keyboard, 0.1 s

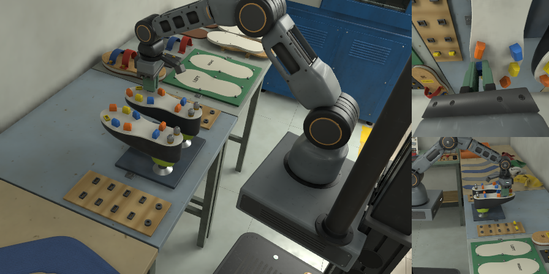R -105 662 1000, 0 100 0, -26 0 -97, 11. Base. Camera 830, 7 65 76, 99 -10 0

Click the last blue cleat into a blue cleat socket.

> r4 x11
